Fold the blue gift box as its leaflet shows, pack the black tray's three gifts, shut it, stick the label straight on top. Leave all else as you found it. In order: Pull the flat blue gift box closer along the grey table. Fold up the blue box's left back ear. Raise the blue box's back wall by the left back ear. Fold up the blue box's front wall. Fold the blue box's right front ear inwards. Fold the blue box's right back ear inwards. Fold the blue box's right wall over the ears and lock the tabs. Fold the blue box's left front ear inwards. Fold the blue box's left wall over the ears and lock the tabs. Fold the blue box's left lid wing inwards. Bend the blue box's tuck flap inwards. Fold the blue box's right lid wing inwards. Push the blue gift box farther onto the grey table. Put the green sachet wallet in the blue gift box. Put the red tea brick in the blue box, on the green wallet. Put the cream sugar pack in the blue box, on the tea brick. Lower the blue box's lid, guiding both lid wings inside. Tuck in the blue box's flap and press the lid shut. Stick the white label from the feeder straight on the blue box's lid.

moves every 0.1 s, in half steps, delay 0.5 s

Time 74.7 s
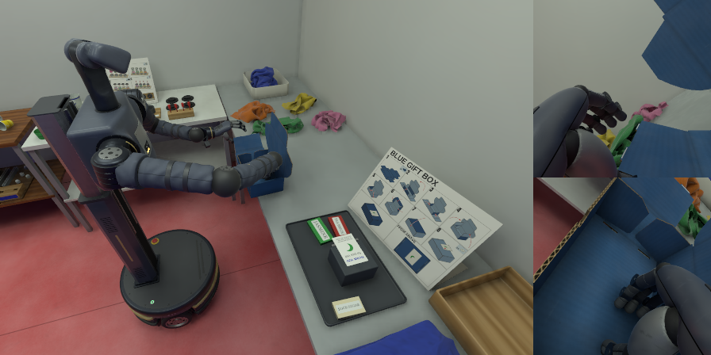C541 R494709489503600502476499597039t516518624i521571625m504573625r487574622l473577609e466632402 L461685550570566528439575474063t515492624i521415626m504414625r487417622l473417610e341681572

L533538446498506507500t501516500e529512468
L534556466495520512500e505498503
L533562483492530517500t502504500e496486532
L531550494493538520500t502500500e498470556
L528534495497544521500t502497500e506456571
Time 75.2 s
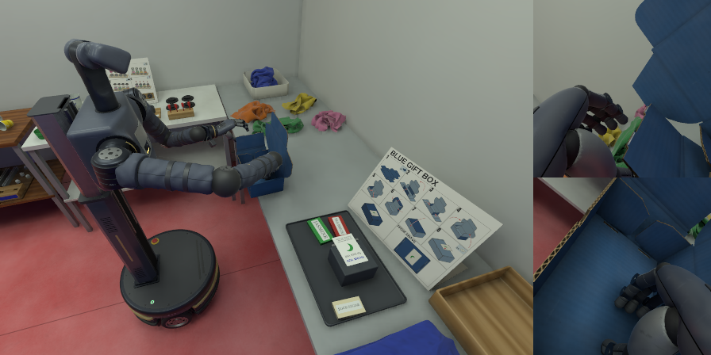C541 R494709489503600502476499597039t516518624i521572625m504573625r487574622l473577609e466632402 L466676534562570535439571464056t514488624i521418625m504417625r487417622l473414609e363694556

Rt499504500 L526520495500550523500t501500500m500501500
L523510494504554522500t500488500i500506499m500504499
L521506492506556521500t500476499i501512499m500507499
L522508488508558521500t501470497i501514499m500507499
L519508487509558518500t499502500i502496501m500497501
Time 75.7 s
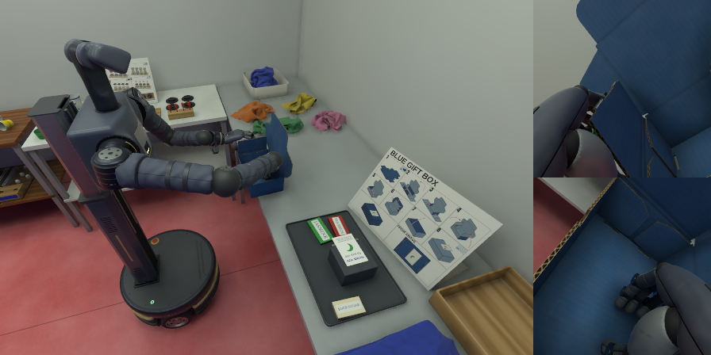C541 R494709489503600502476499597039t516518624i521572625m504573625r487574622l473577609e466632402 L474688526558580518423560478067t515499624i521417625m504416626r487416622l473414609e366692558

L517508487513556517500t501512501i502491501m500494501
L517508487515554517500t502515501i502487501
L518510491519554516500t502510500i502492500
L516510492523552515500t500502500
L513510493524552514500t500498500
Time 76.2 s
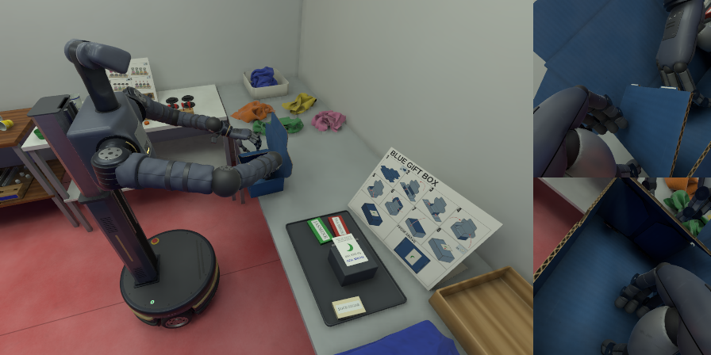C541 R494709489503600502476499597040t516518624i521572625m504573625r487574622l473577609e466632402 L478690524546589498414545524038t513477624i520426625m504423625r487416622l473414609e372674578

L511514493528552513500i500501500
L511516493530550511500i500502500
L511518493531550508500i500503500
L512516497528542505500i500504500
L508510500517524502500i500504500
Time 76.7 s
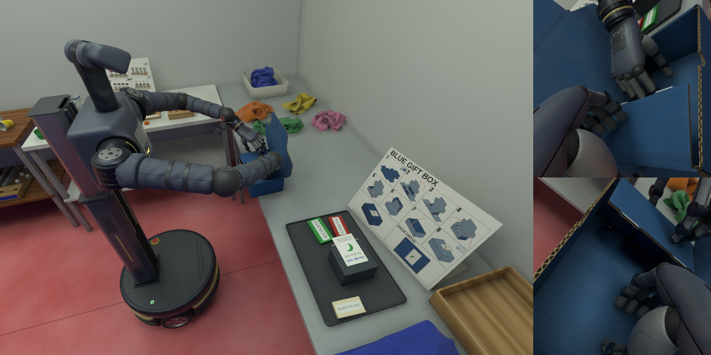C541 R494709489503600502476499597039t516518624i521572625m504573625r487574622l473577609e466632402 L481692521531595495432525569063t515493625i522412625m504417626r487416622l473414609e384654586

L504506501i500504500
hold
Li500503500
L505510505i500502500m500501500r500503500l500503500
L509522512503500497500t500490499i499506500m500503499
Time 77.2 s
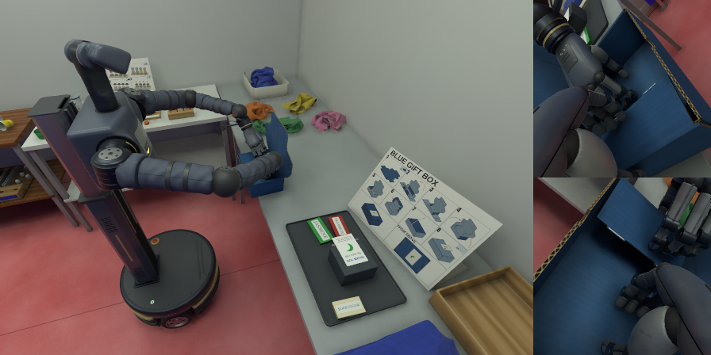C541 R494709489503600502476499597039t516518624i521572625m504573625r487574622l473577609e466632402 L483695520525596509465500594060t515490625i522414625m504417626r487416622l473414609e398649581

L512532515507500496500t501479498i499511500m500506499r500505500l499505500
L512538515510500497500t502468493i499518498m500510498
L511538510509500502500t503468491i500521497m500511498r500505500l500505500
L510536506509500504500t502474492i500516497m500507499
L510534499507500504500t502476492i500514497m500509499r500509500l500509500
L509528496505500503500t502483495i500508498r500510500l500510500
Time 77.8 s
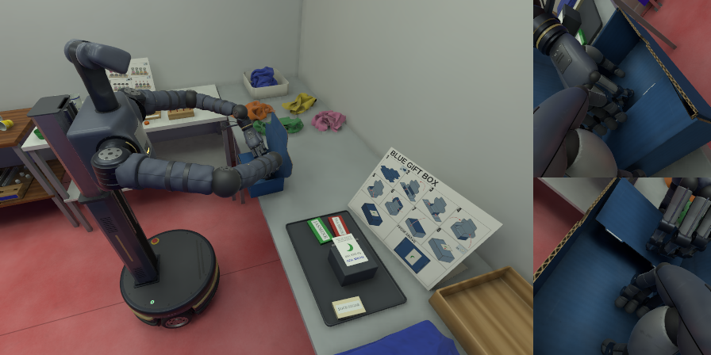C541 R494709489503600502476499597039t516519624i521572625m504573625r487574622l473577609e466632402 L483696520526596510467499594057t515489625i521416625m504418625r487418622l473416609e398649581

L505528497505500503500t501485496i500505499m500505500
L504528501505502503500t501487497i500504500m500501501
Rt500504500 L503528503505502505500t502480493i500508499m500502500
L502524506t503478492
L500522508505498505500t504473489i499513496m501505498
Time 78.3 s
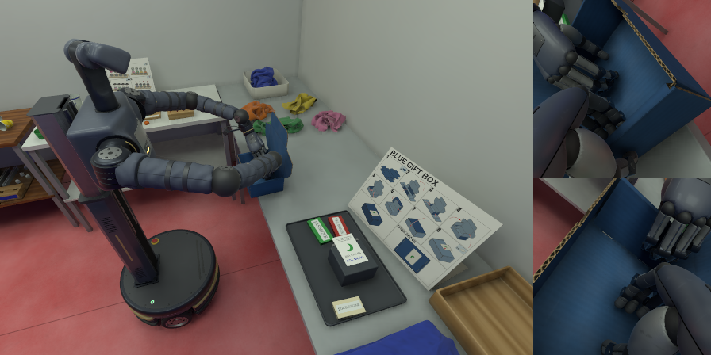C541 R494709489503600502476499597040t516518624i520571625m504573625r487574622l473577609e466632402 L484704525526595518466491594022t516469622i521434623m504431623r487425622l473423609e399651579

L498522517505498505500t504472489i499514496
L497520519t504470488i499518495m501509498r500503500l500503500
L497520519m500511497
L498518517499500502500i500520495r500506498
R498526501 L498518517494500502500t504474489i500521494r501507498
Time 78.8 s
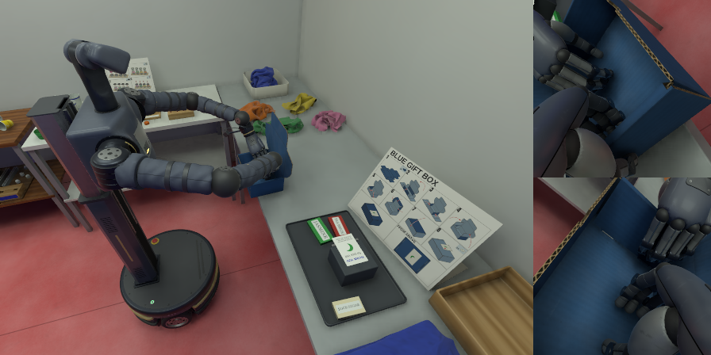C541 R494709489503600502476499597039t515519624i520572625m504573625r487574622l473577609e466633402 L484705524525594521467488594022t515470622i521433624m504433624r487433622l473431609e400651579

L499514513491498498500
L500512508489498499500t505477489i500519494m501511497r501505499l500504500
L501506504487500497500t505479491m501508499
R499526496 L501506504487500497500i500517494r500504499l500504500
L501506504489500497500t505478490i499517493m500509497l500503500
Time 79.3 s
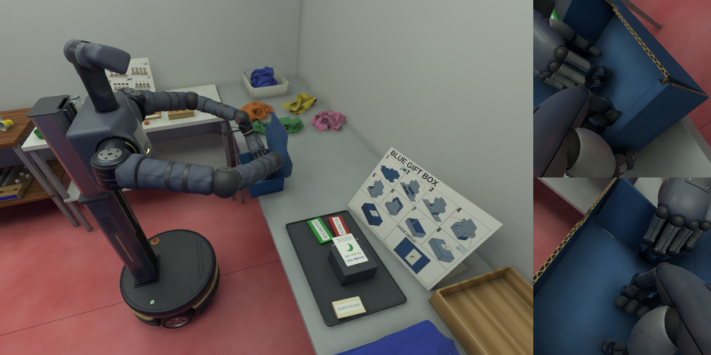C541 R494709489503600502476499597039t515520624i521573625m504573625r487574622l473577609e466633402 L484705526525594521467488594016t514464622i520433624m503434624r487435622l473434609e399651580

R499526496 Lt505477489i499519493m500511496r500505498l500504500
hold
hold
Lt506475488r500504499l501504499
L501510502505500497500e497492505
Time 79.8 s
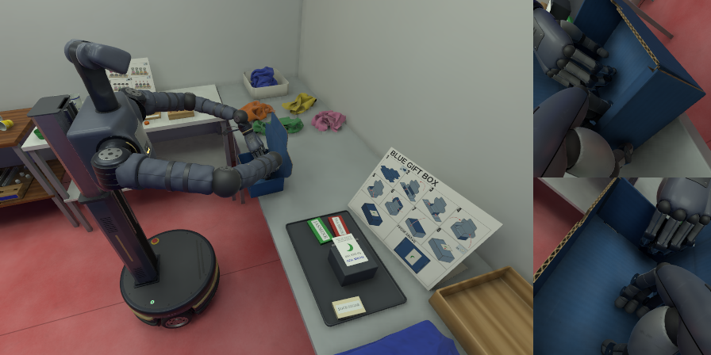C541 R494709489503600502476499597039t516518624i521572625m504573625r487574622l473577609e466632402 L483706527528595512466499594004t515459620i521440624m504439624r488438621l473438609e395653581

L501516502518500481500
L498520501524498467500t504484494i499511496m501506498r500502499l500502500
L496524501523500461500t500497499i500502499m500501499r500500499l500499500
L497526503516500460500t500499500i500501500m500501500r501500500l500499500
L497526503509500464500i500501500r500500501
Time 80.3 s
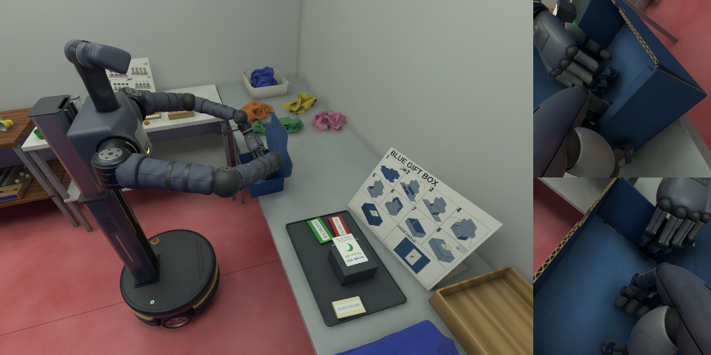C541 R494709489503600502476499597039t516519624i521572625m504573625r487574622l473577609e466632402 L483706527529595509467501594003t515459621i522441624m504440624r488439621l472439610e394653582

L499522502505502472500m500501500
L497526505501502481500r500501500
Rt500502500 L496532507498500486500t499496498
L496536509497502488500t499494498
L496536509497502490500t499499500i499499501m500499501r500499500l500498500
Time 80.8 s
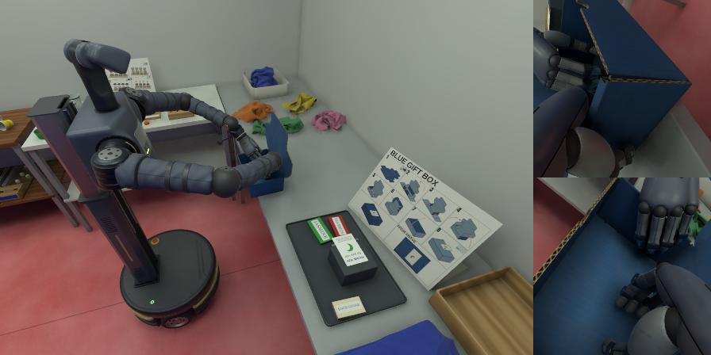C541 R494709489503600502476499597039t515519624i520573625m504573625r487574622l473577609e466632402 L483707527554580524466495594006t514461622i522440625m504440624r488439621l473440610e388655584

R500526500 Lt500500501i499499500r500504500l500503500
Rt500503500 L497536511t501496500i499502500m500501500
Lt501502501i500499500m501500500r500499500l500498500
Ri500499500 Lt501502501
L499530513503504495500t501509501i500491500m500493500r500494499l500493500
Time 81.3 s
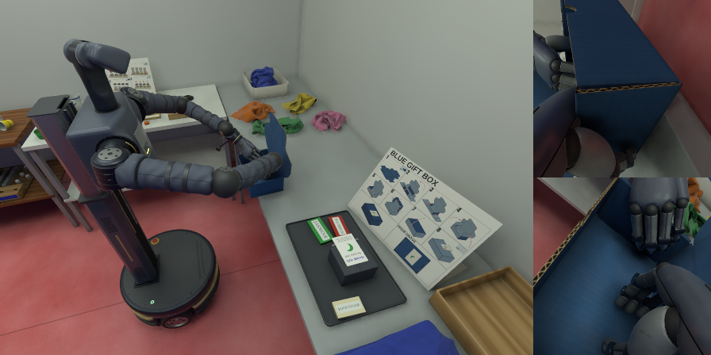C541 R494709489503600502476499597039t515520624i520573625m504573625r487574622l473577609e466633402 L483707526564573524465500594008t515464623i522442625m504440625r488440621l473440610e383658584

L501514512505504511500t501518500i500484500m500486500r500488500l500488500
L506500513505502526500t500523500i500478500m500484500r500483501l497478500
L511492511495500536500t500518499i500481500m500481500r500479501l499479500
Rt500506500 L511488503485500545500i500487500r500485500l500486499
R499526496 L510486499482500548500t500504500i500495500
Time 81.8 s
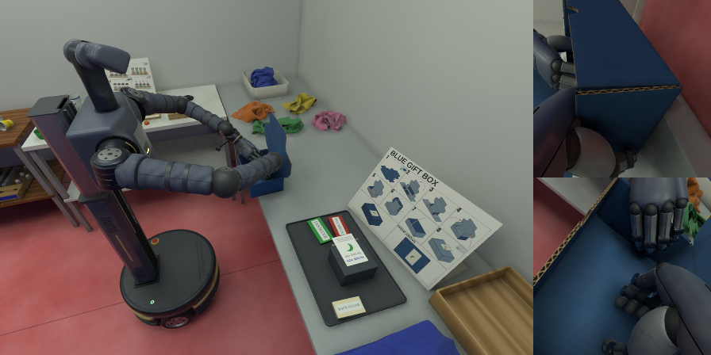C541 R494709489503600502476498597039t515520624i521573625m504573625r487574622l473577609e466633402 L483707526564574523464501593011t515467624i521441625m504440625r488440621l473439610e383658584

L505472497481500546500i500499500
L495442495482498542500
L484418496484496535500t500499500i500502500m500501500r500501500l500501500
Rt500505500 L481414499487490530500
L481426507490480525500
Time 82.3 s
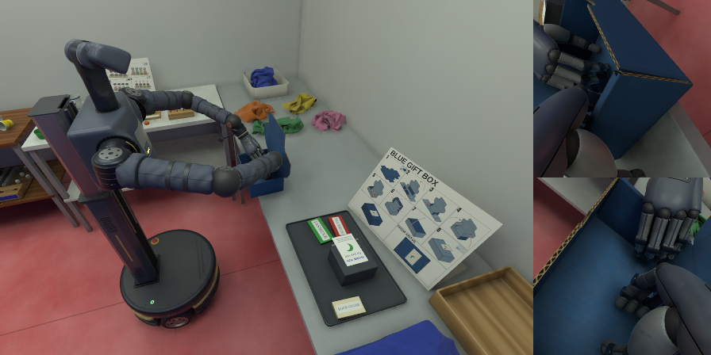C541 R494709489503600502476499597040t516518624i521572625m504573625r487574622l473577609e466632402 L483707528539590521465493594059t515490624i521415625m504417625r488417622l471413610e393650584

Rt500504500 L482448519493462514500
L483464529495448503500e454472537
Rt499503500 L484470535496442499500
L485472537496442499500
L487474537498440499500
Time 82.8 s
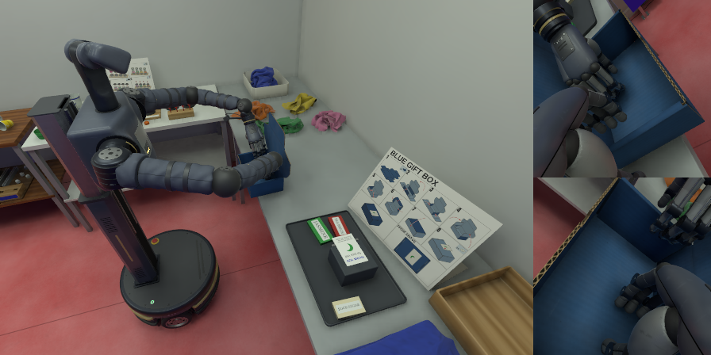C541 R494709489503600502476499597039t516519624i521573625m504573625r487574622l473577609e466632402 L479691526505600507464495593061t515491624i521415625m504415625r488415622l472413609e400643581

Rt500504500 L491478536497440497500t500495500i500505500m500505500r500505500l500505500
L495484535497440497500
Rt500505500 L501492537497440497500t500495500i500505500m500505500r500505500l500505500
L510500537499440496500t500496500i500504500m500504500r500504500l500503500
L516508537499440496500t500498500i500502500m500501500
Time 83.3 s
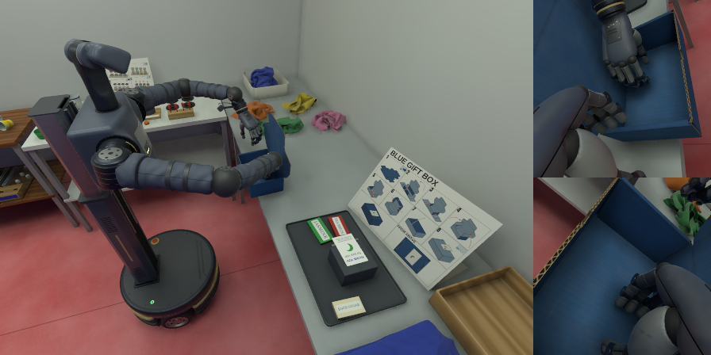C541 R494709489503600502476499597039t516518624i521572625m504573625r487574622l473577609e466632402 L473680533498600502428497569060t515491624i521416625m504416625r488415622l472413609e390636590

L522512538499440496500t500489499i500506500m500503500
L532512537499446496500t500499500i500501500m500501500e517504493
L548510533499462498500
Rt500504500 L562508525500476500500t500504500
L574508514i500499500
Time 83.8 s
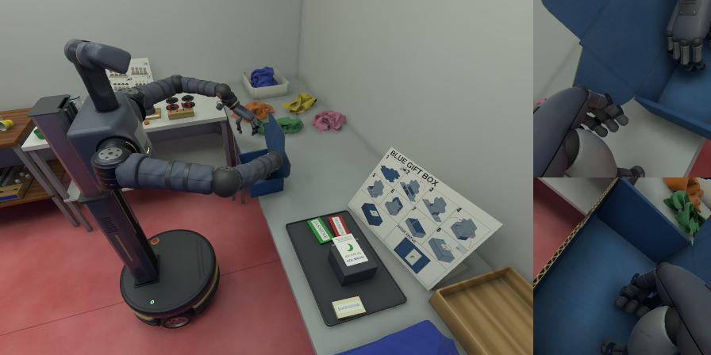C541 R494709489503600502476499597039t516519624i521572625m504573625r487574622l473577609e466632402 L471675542502600499402502520049t515486624i521422625m504422625r488421622l472419609e381634594

L567506505
L538504502
hold
hold
L504504501
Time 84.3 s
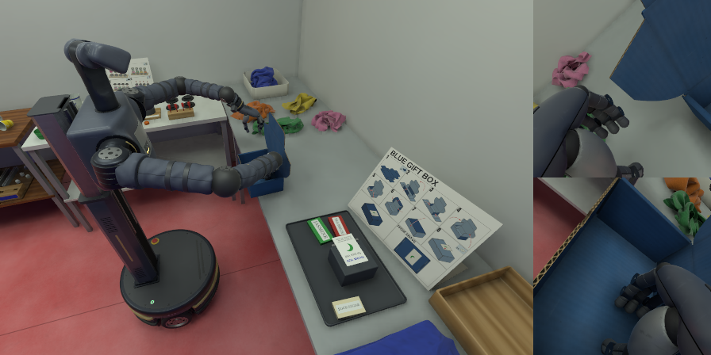C541 R494709489503600502476499597039t516519624i521572625m504573625r487574622l473577609e466632402 L481677551505600500402504479044t515483624i521424625m504423625r488423622l473420609e387635591

L508504490
L510504458500500500500
L501504442499500498500
L479504450497500497500e500502500
L460506465494500493500e473502515
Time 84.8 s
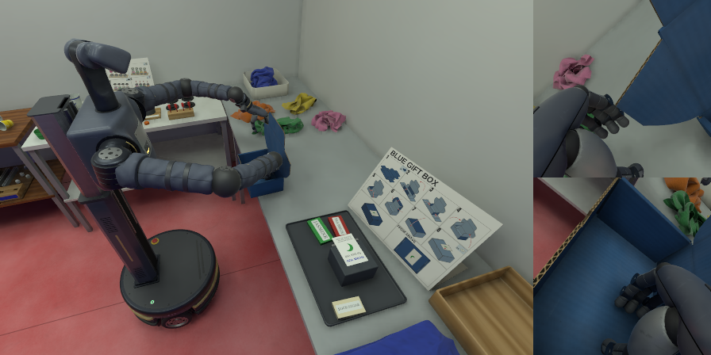C541 R494709489503600502476499597039t516519624i521572625m504573625r487574622l473577609e466632402 L489677552505600500402505478045t515484624i521424625m504423625r488423622l473420609e393636588

L451508472492500486500
L453512465489502480500
L465510453490504476500i500502500
L481508445493504473500i500503500
L500508438500502475500
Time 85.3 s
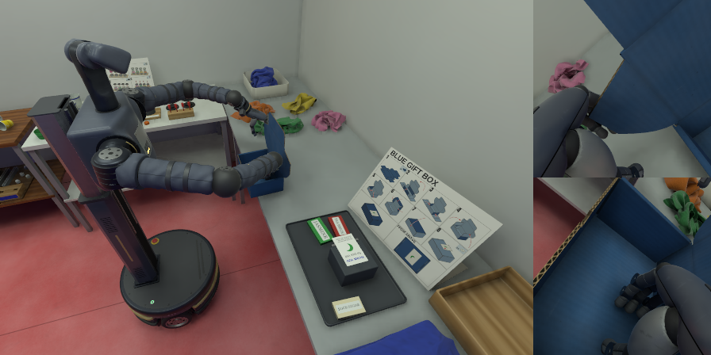C541 R494709489503600502476499597039t516519624i521573625m504573625r487574622l473577609e466632402 L487677542506600499403506478045t515484624i521424625m504423625r488423622l473420609e396637586

L516508436508500477500i501503500
L535508437515498477500
L547506444516498481500e562528453
L548506461512498491500e554512461
L531504475507498496500t500499500i501501500r500502500l500503500
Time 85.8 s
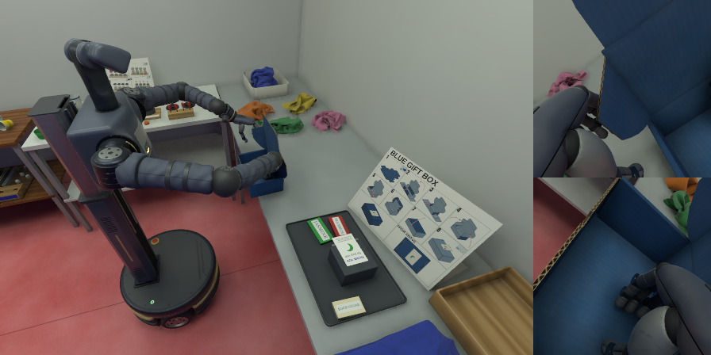C541 R494709489503600502476499597039t515518624i520572625m504573625r487574622l473577609e466632402 L477679532525596492405523478046t515483624i520422625m504423625r488423622l473420609e386643590

L492500479508498500500t500493500i500503500m500502500
L456498474509496502500t501486498i500506499m500504499
L438500469507494502500t501483497i500508498m500505499
L447494471t500503500i500496500m500501500e511506489
L476466481502496499500i500494501m500498501e522488488
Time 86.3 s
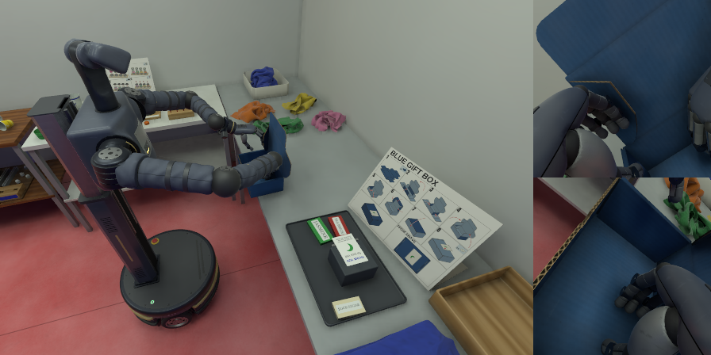C541 R494709489503600502476499597039t516519624i521572625m504573625r487574622l473577609e466632402 L485679518542591502411541480044t515483624i521426625m504423625r488423622l473420609e398650580

L504436493501494498500t499511502e531472486
L524418496501494496500e535466485
L532410498503494495500e539458483
L536406497503496495500e539456482
L537406499501496496500e536452480
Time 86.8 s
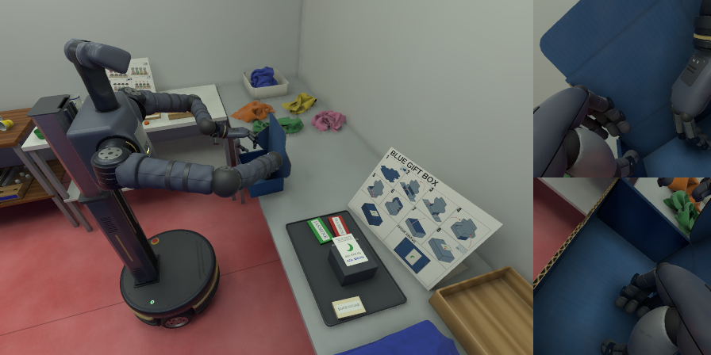C541 R494709489503600502476499597039t516519624i521572625m504573625r487574622l473577609e466632402 L475678510542591508412542479025t516470622i521432624m504428624r488425622l473423609e402653576

L535408499501494496500e534450481
L529422499501496496500
L518458499501498498500
hold
hold
